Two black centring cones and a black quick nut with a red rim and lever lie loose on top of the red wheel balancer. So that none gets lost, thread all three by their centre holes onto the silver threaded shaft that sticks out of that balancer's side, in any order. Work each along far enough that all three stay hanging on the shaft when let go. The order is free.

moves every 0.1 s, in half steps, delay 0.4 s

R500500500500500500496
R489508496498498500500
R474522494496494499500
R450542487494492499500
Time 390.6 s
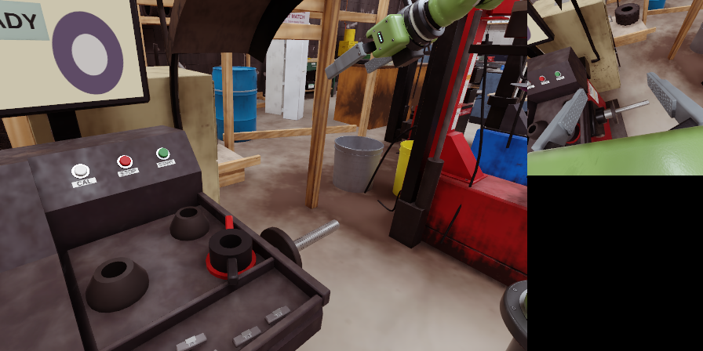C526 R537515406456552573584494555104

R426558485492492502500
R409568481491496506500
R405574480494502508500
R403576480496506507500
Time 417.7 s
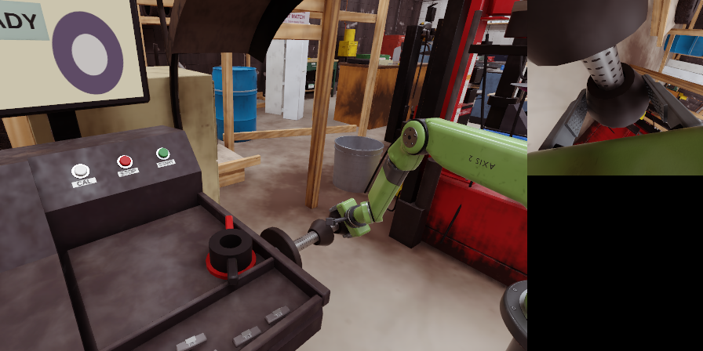C526 R562645463490565575456429555086

R462498470
R465498473
R467500473
R467500473
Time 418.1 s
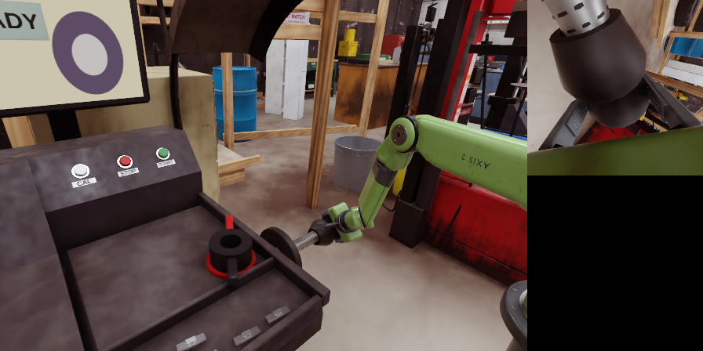C526 R553645456490565575456429555086

R472500476
R475502479500500500517
R485502487
hold
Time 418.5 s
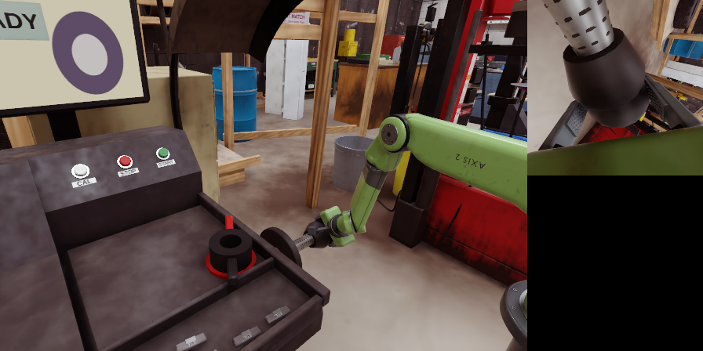C526 R547645451490565575456429555086

hold
hold
hold
hold
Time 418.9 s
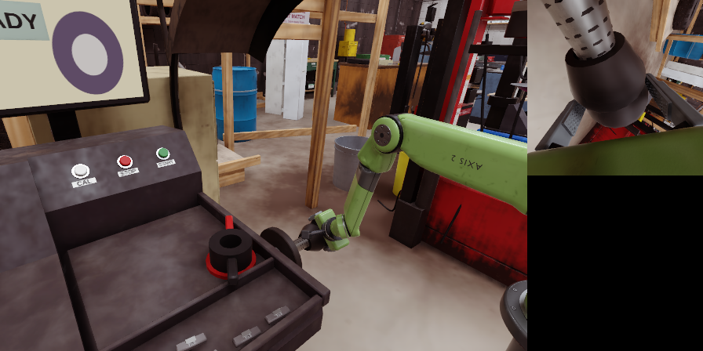C526 R542645448490565576456429555101

hold
hold
hold
hold
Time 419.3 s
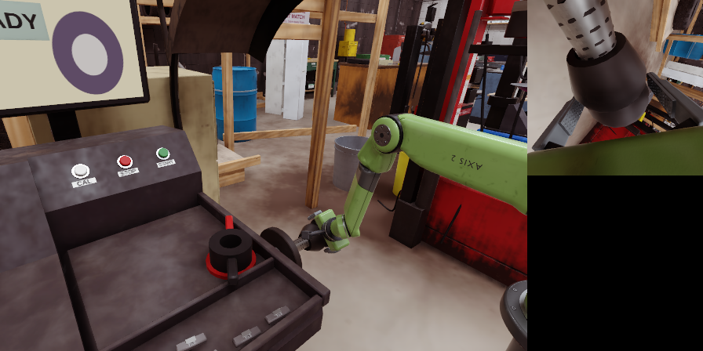C526 R542645448490565575456429555104

hold
R500498498
R503486487
R510470471
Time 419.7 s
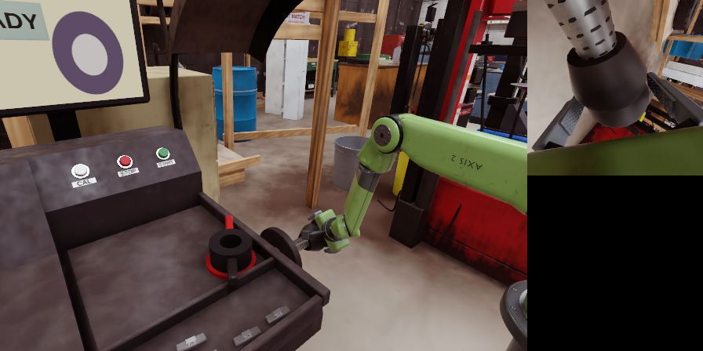C526 R542645448490565575456429555104

R524448455
R534430443498498500500
R524414439490494502500
R504406439482490502494
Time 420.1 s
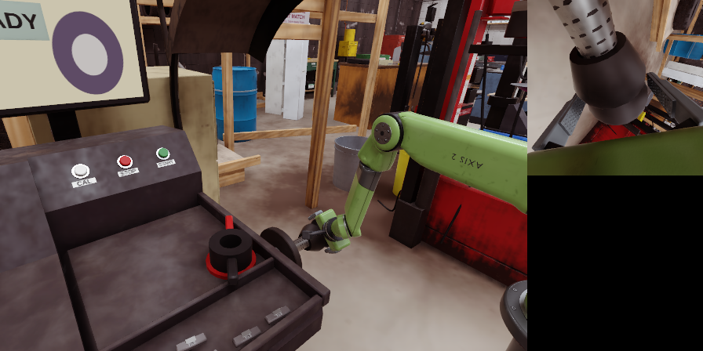C526 R543644446490565575456429555104

R473408447471490501500
R450414452467492498500
R432414457463492499500
R425416454464492503500
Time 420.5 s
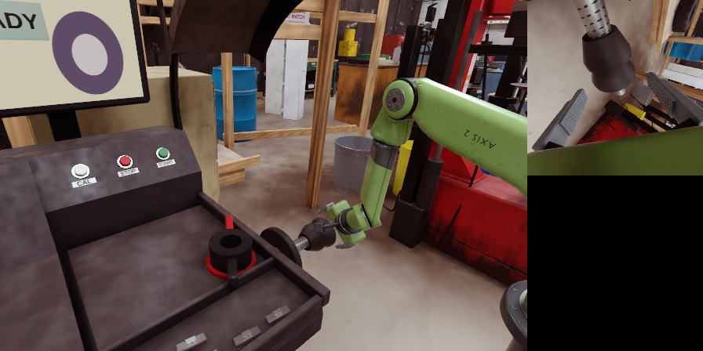C526 R548630435488568573455431557104

R421416453465490508500
R418420450466486514500
R422428451465484517500
R426434450463484517500
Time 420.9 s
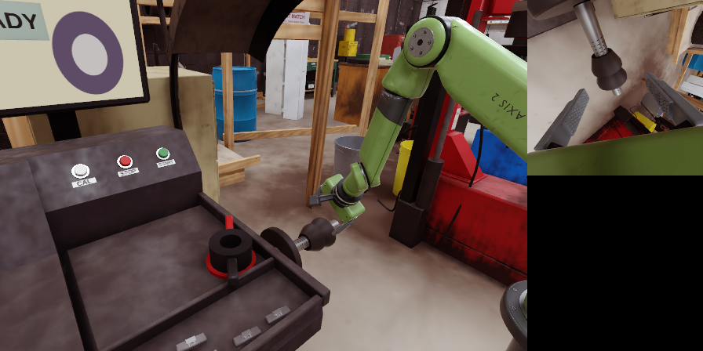C526 R538613426485582555451445568098

R428440449463482517500
R430446449463480517500
R434452448463480519500
R436456445466480520500
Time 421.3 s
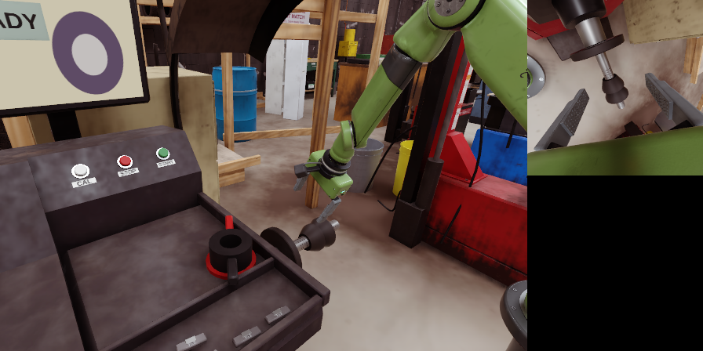C526 R524598416474590534449457575098

R439460445466480520500
R443464444465480519500
R444470437464478513500
R444476431465476508500
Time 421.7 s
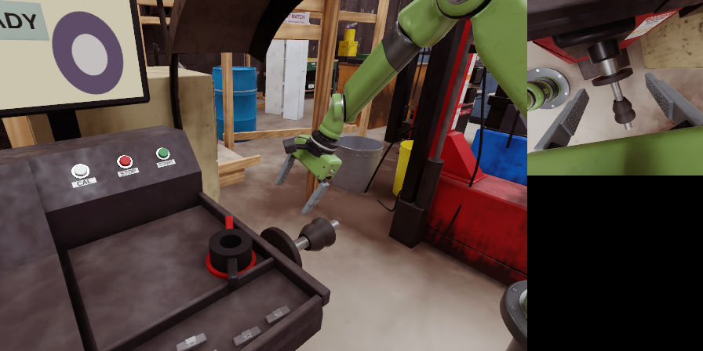C526 R511589406461592508444470577098

R444482429465476508500
R448488430464478513500
R456494436463482517500
R462498443463484519500
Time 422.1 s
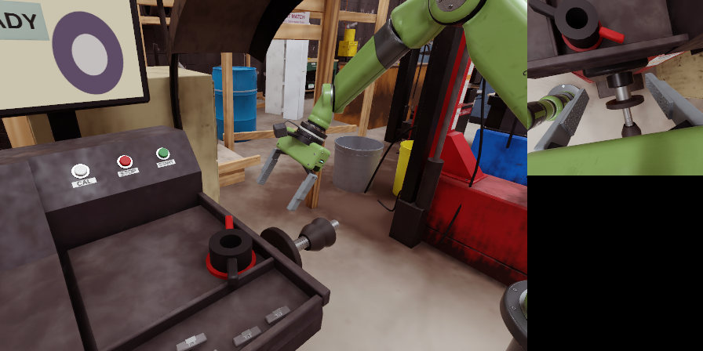C526 R500582394453586481436481574098

R465500449463486519500
R464502451464488521500
R463506449463488519500
R465510449469486518500
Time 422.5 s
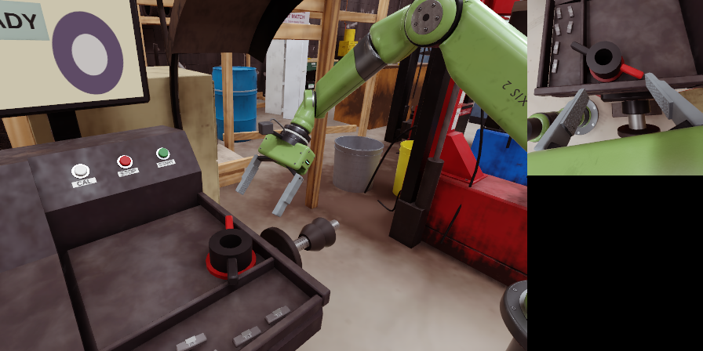C526 R491580381451575455427492568098

R468514454478486511500
R475514463487490507500
R485510479
R494504491498498500500
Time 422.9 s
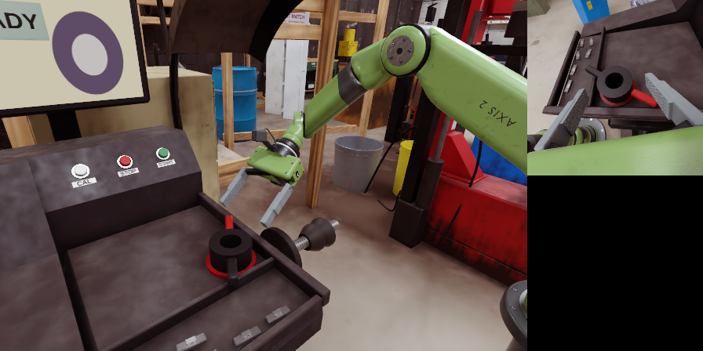C526 R484580371447555435422499562098

hold
R500500500
hold
hold
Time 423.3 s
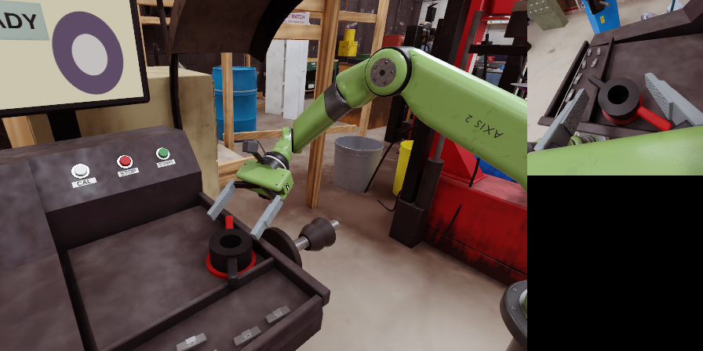C526 R480583365449547428418500558098

hold
hold
hold
R493508487
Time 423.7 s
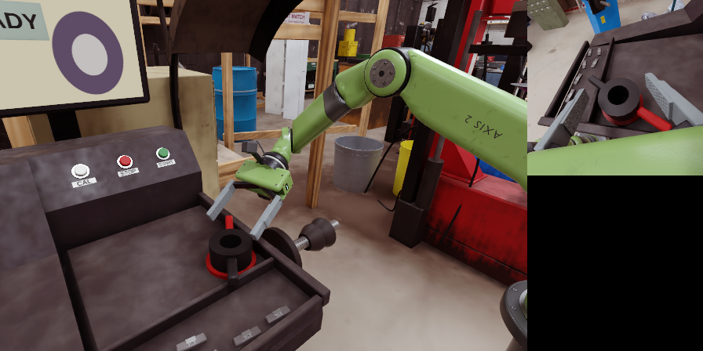C526 R480583365450547428418500557098

R486516477
R486532475
R492542485
R497546495
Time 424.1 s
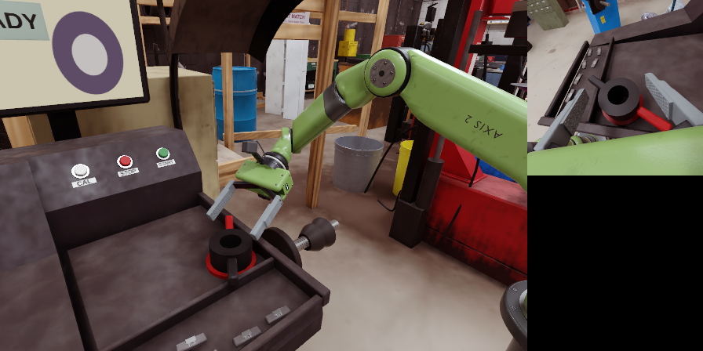C526 R480583365450547428418500557098

R500538498
R500524500
hold
hold
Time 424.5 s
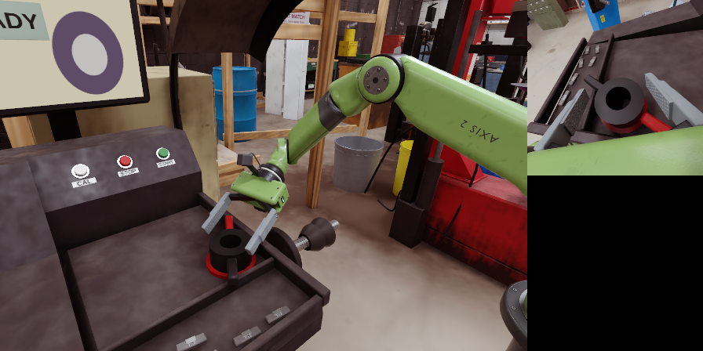C526 R478589361450547428418500557098

R500500500500500500468
hold
hold
hold
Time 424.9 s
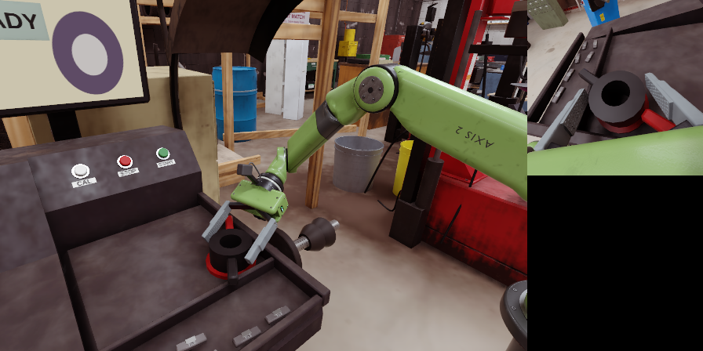C526 R477593361450547428418500557098

hold
hold
hold
hold
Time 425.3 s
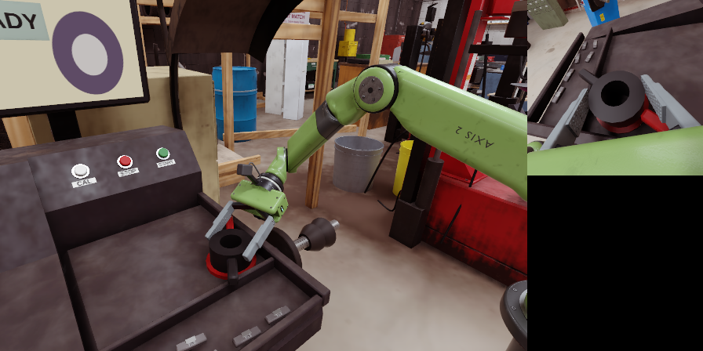C526 R477593361450547428418500557084

hold
hold
hold
hold
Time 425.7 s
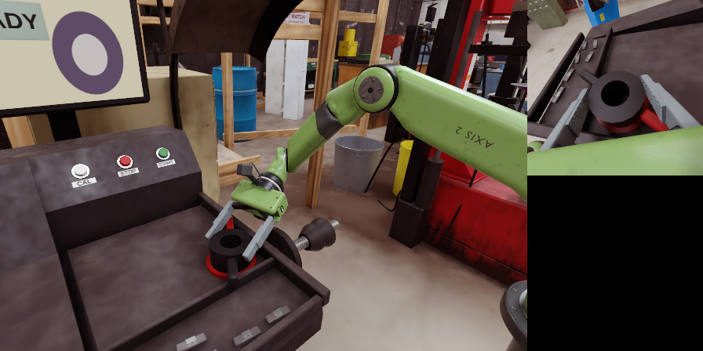C526 R477593361450547428418500557083

hold
R500480500
R500456502
R507424513500502502500
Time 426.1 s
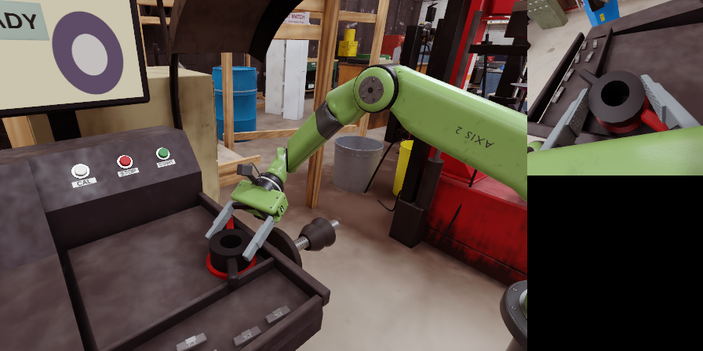C526 R477593361450547428418500557083

R520410530502504500500
R541430560507510496500
R559464585514516489500
R569496592520516481500
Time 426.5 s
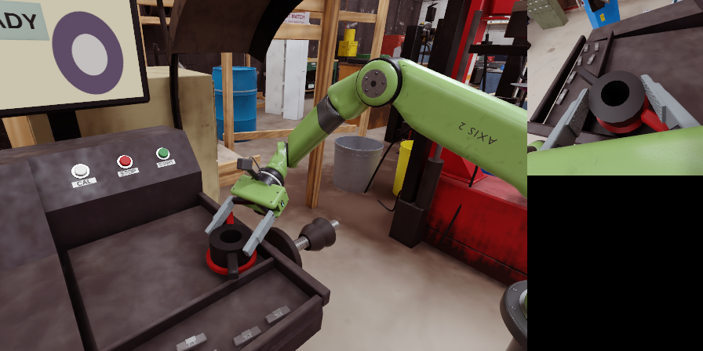C526 R478588361450547428418500557083

R566506587525514476500
R562510578528510473500
R560512572530510470500
R560514572530510470500
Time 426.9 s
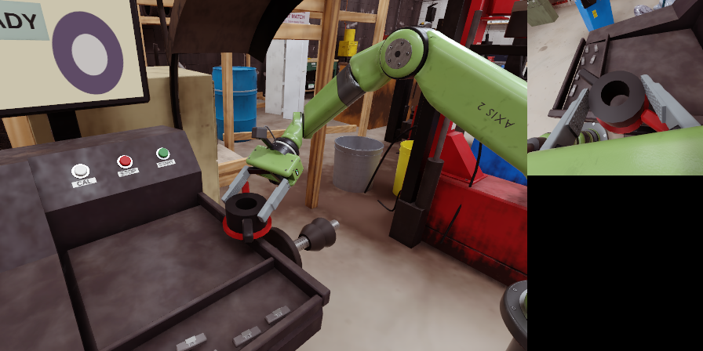C526 R486578374447555435423500563083

R560516570528510471500
R565516573528510469500
R566518571528510469500
R569518572530510470500
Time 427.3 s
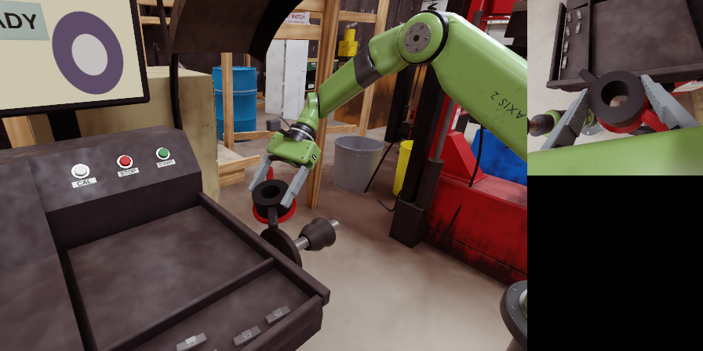C526 R498580388455575451428502569083

R569520572530512470500
R573522573530512470500
R575524573528512471500
R579528574528512471500
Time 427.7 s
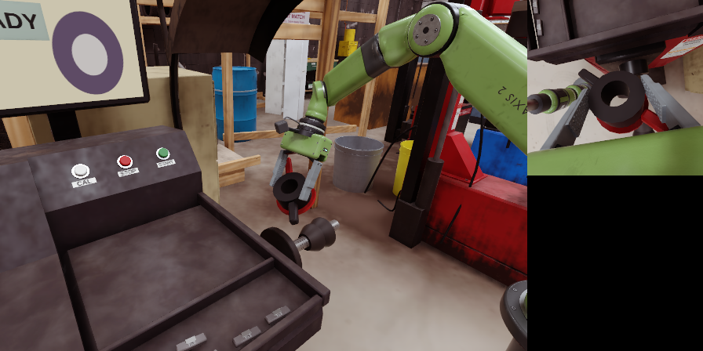C526 R511584402469590469433503574083

R580530576528512471500
R585532579530512470500
R589534580530512470500
R593538581532510472500
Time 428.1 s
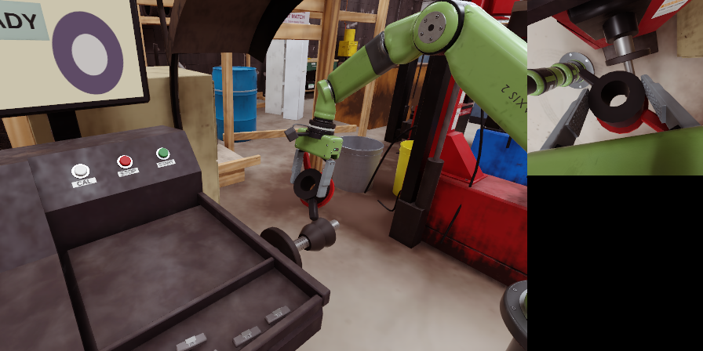C526 R525589416486598489440500580083

R596542582531508474500
R596544582531506476500
R593548579530506478500
R584556577529502483500
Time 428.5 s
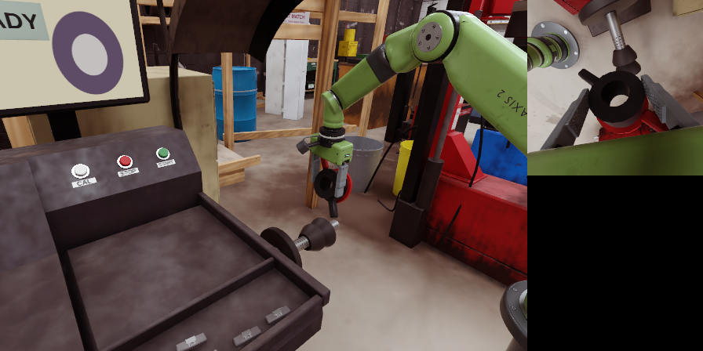C526 R541596431505599509446496584083

R575568575525500486500
R557584569524496490500
R537596559521492493500
R508608543518488496500
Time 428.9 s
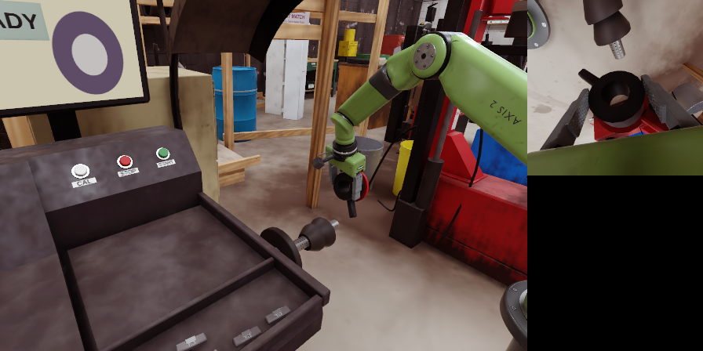C526 R559605447520594528449486585083

R487610530512486497500
R468606514506488499500
R460592503504492499500
R460570497
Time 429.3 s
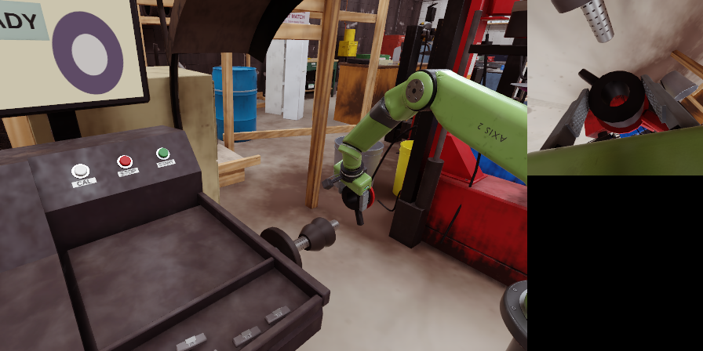C526 R570622460524587542445477580083

R470548495
R481522496
hold
hold
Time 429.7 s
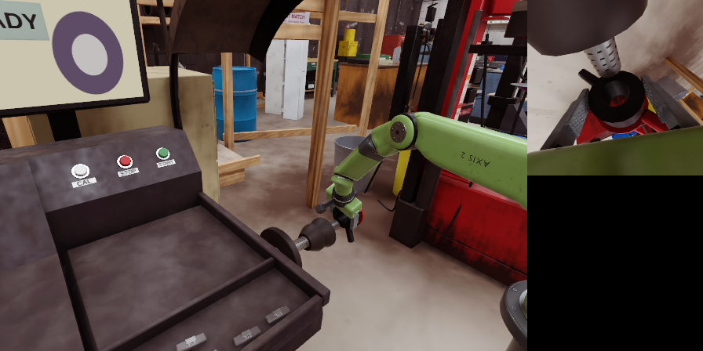C526 R564642462522586547440474576083

hold
R500498500
R496498499
R493498496
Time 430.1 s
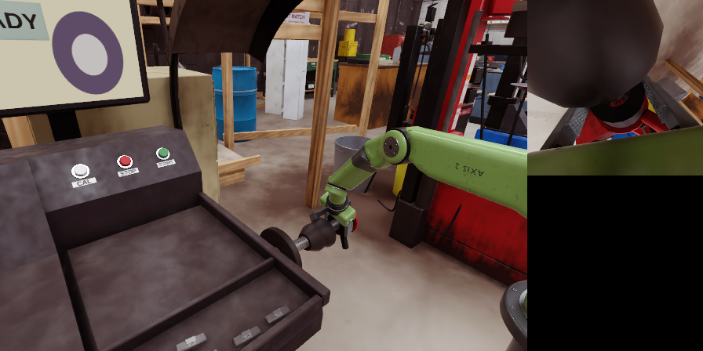C526 R561647461522585547440474575083

R490498494
R490498494501500498500
R490496494
R492496494
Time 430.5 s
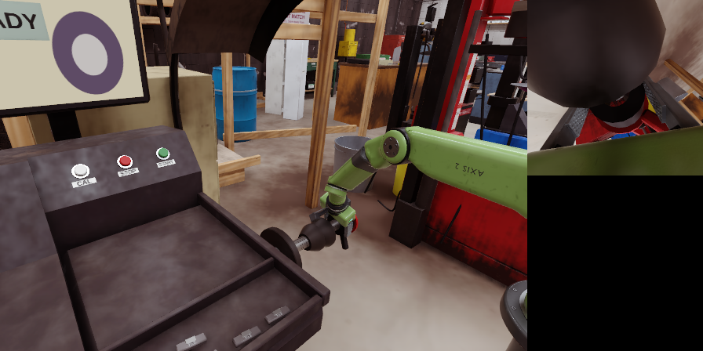C526 R561647461522586547440474575083

R495496495
R498498499
hold
hold
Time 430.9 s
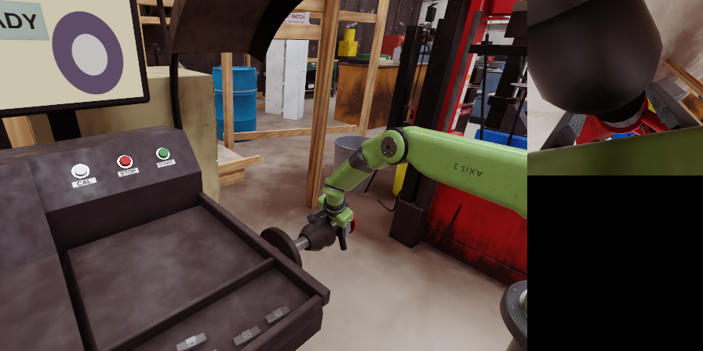C526 R559647460522585547439474575083

hold
hold
R487496491
R475496481
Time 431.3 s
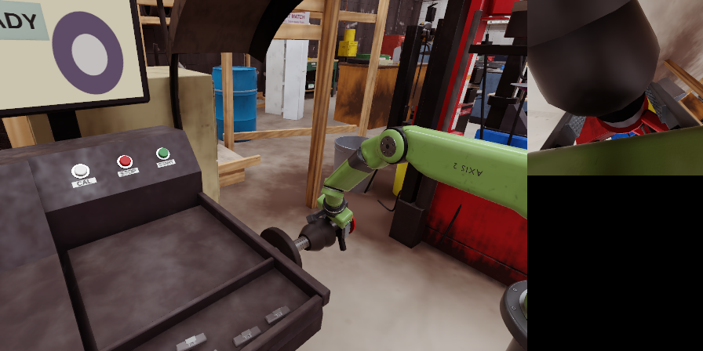C526 R559647459522585547439474575083

R462496470
R457496465
R454496464
R457496467
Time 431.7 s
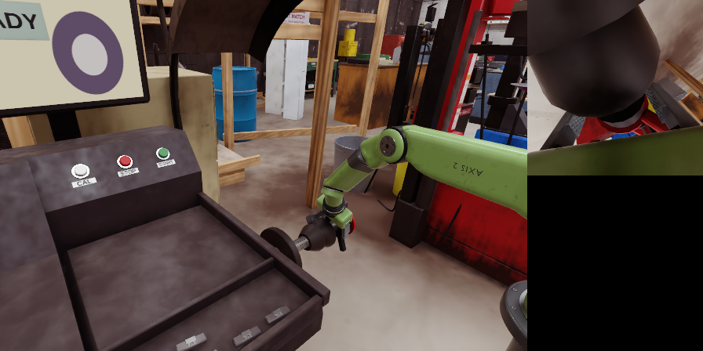C526 R557647458522585547440474575083

R460498470
R465498473
R470500476
R477504481500500500520
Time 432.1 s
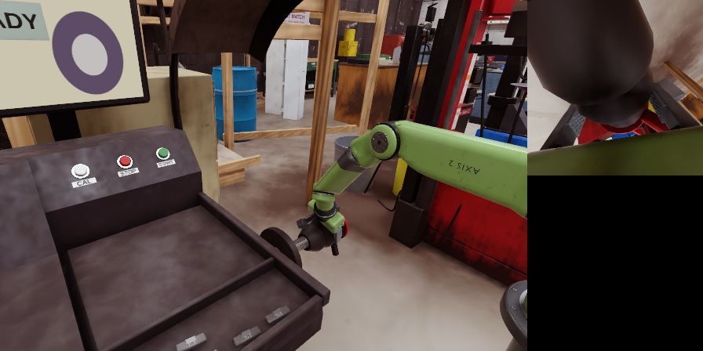C526 R551647453523585547440474575083

R485504489
R493502496
R498500500500500500500
hold
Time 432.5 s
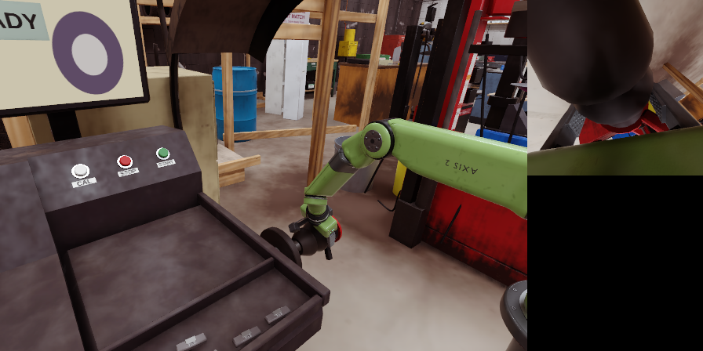C526 R543647447522585547440474575083

R502502500
hold
hold
R498488492
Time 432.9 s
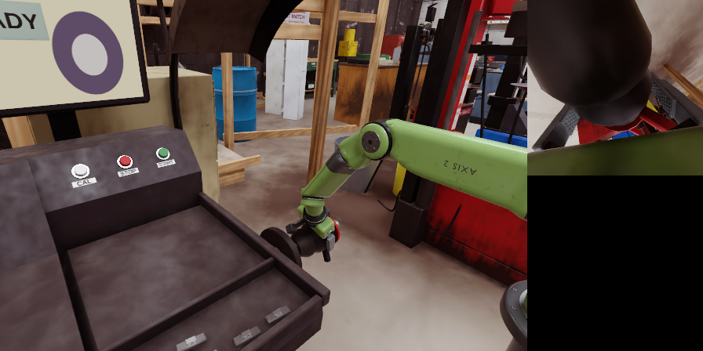C526 R542647446522585547439474575104

R494474485
R488454474
R486442468
R490426467
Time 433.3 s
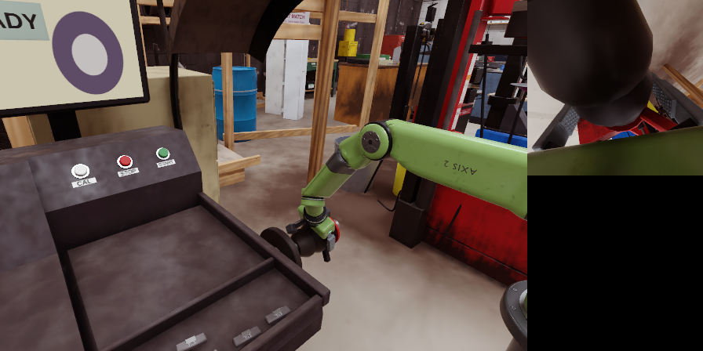C526 R542647446522585547439474575104

R499416471
R509408477
R512404481
R513410485
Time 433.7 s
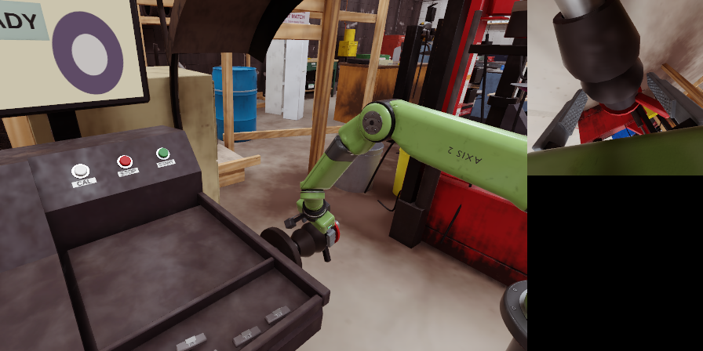C526 R540638441522585548439474575104

R510422489
R508442492
R505460495
R501478498
